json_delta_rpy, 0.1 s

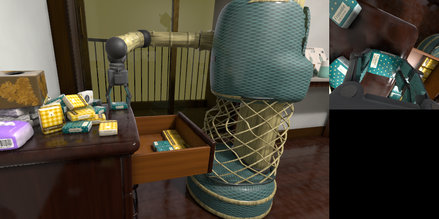R 692 185 675, 0 0 -100, -97 -24 0, 66. Base. Camera 580 924 872, -12 -95 -29, -99 12 3

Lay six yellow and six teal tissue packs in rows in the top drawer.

{"arm": {"position": {"x": 0.0, "y": -0.1, "z": 11.7}, "grip": 0.58}}
